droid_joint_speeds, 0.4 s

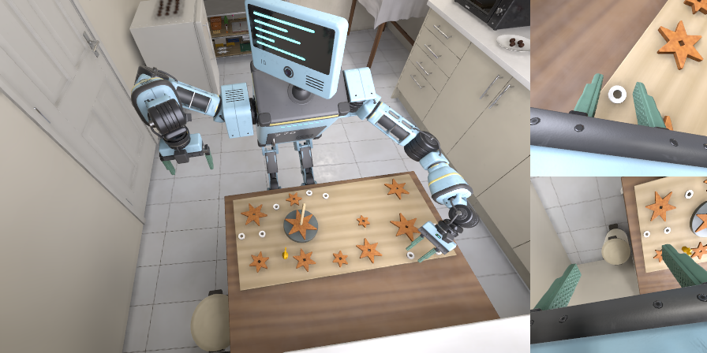R joints 28 126 28 101 131 -102 25, 392 -407 1152, 0 0 -100, 0 100 0, 110. L joints 95 45 -59 56 -71 69 -67, 675 334 812, 28 -64 -72, -91 -41 1, 42. Torso joints 341. Base. Camera 899 -219 1769, -57 4 -82, 14 99 -5

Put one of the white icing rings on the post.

[0.00, 0.00, 0.00, 0.00, 0.00, 0.00, 0.00, 0.00, -0.09, -0.02, 0.01, -0.03, 0.01, -0.07, -0.08, 0.62, 0.000, 0.000, 0.000, 0.000]
